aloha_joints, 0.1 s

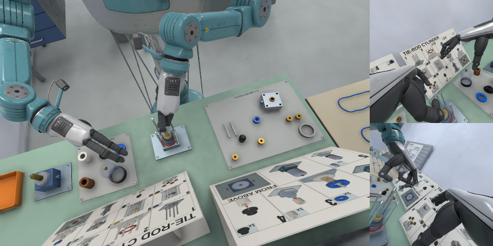R joints 43 18 -46 68 91 -46 -49, 524 -1 203, 4 47 -88, 44 78 44, 96, tips 15 -12 123, 21 106 124, 4 106 125. L joints 11 19 -31 120 5 -78 60, 430 105 199, 10 -38 -92, -97 -25 0, 25, tips 17 -19 106, 17 -74 107, 7 -43 74. Torso joints 508. Base. Camera 658 256 669, -42 -15 -90, -14 99 -10
[0.188, 0.338, -0.535, 2.093, 0.093, -1.356, 1.054, 0.26, 0.017, -0.019, 0.106, 0.017, -0.074, 0.107, 0.007, -0.043, 0.074, 0.743, 0.308, -0.807, 1.195, 1.581, -0.798, -0.856, 1.00, 0.015, -0.012, 0.123, 0.021, 0.106, 0.124, 0.004, 0.106, 0.125, 0.508, 0.000, 0.000, 0.000]

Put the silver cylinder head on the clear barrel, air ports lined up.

[0.213, 0.332, -0.527, 2.128, 0.109, -1.416, 1.049, 0.26, 0.017, -0.019, 0.106, 0.017, -0.075, 0.107, 0.007, -0.043, 0.074, 0.743, 0.308, -0.808, 1.196, 1.580, -0.798, -0.856, 1.00, 0.015, -0.012, 0.123, 0.021, 0.106, 0.124, 0.004, 0.106, 0.125, 0.508, 0.000, 0.000, 0.000]
